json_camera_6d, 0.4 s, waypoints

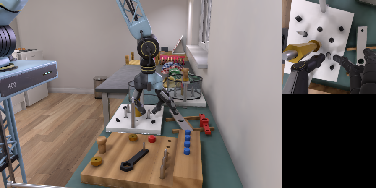R 33 67 949, 3 88 47, 100 -4 1, 23, tips 0 -24 175, 30 110 168, 0 23 177, -30 110 168. Camera 406, -1 -96 -29
{"arm": {"position": [0.033, 0.067, 0.949], "rotation": [-0.030, -0.470, 0.882, 0.999, -0.039, 0.013], "gripper": 0.023, "thumb": [0.000, -0.024, 0.175], "index": [0.030, 0.110, 0.168], "middle": [0.000, 0.023, 0.177], "ring": [-0.030, 0.110, 0.168]}}

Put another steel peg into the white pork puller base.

{"arm": {"position": [0.037, 0.046, 0.908], "rotation": [0.327, -0.429, 0.842, 0.941, 0.061, -0.334], "gripper": 0.022, "thumb": [0.000, -0.023, 0.176], "index": [0.030, 0.124, 0.158], "middle": [0.000, 0.021, 0.178], "ring": [-0.030, 0.124, 0.158]}}
